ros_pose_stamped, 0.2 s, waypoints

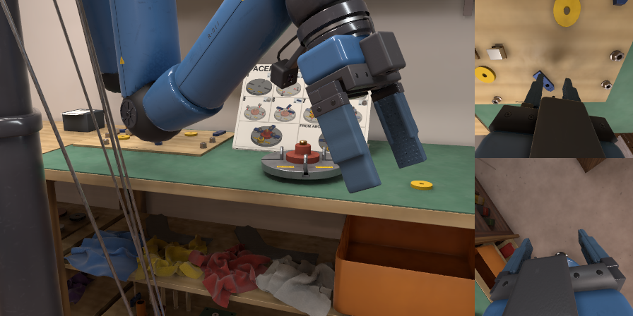R 197 -576 224, 14 -43 -89, -95 -31 0, 94. L 376 533 79, 0 -1 -100, 49 -87 1, 40. Base. Camera -117 -852 337, 46 85 -26, 88 -48 -1
right_pose: {position: {x: 0.1966, y: -0.5757, z: 0.2243}, orientation: {x: 0.787, y: -0.570, z: 0.189, w: 0.137}}
right_gripper: {position: 0.0940}
left_pose: {position: {x: 0.3756, y: 0.5333, z: 0.0794}, orientation: {x: 0.967, y: 0.254, z: -0.001, w: 0.006}}
left_gripper: {position: 0.0404}
base: {forward: 0.0000, left: 0.0000, turn_left: 0.000}

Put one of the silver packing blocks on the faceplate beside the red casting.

right_pose: {position: {x: 0.1965, y: -0.5756, z: 0.2244}, orientation: {x: 0.787, y: -0.570, z: 0.189, w: 0.137}}
left_pose: {position: {x: 0.3546, y: 0.5943, z: 0.0701}, orientation: {x: 0.953, y: 0.304, z: 0.001, w: 0.000}}
base: {forward: 0.0000, left: 0.0001, turn_left: 0.000}
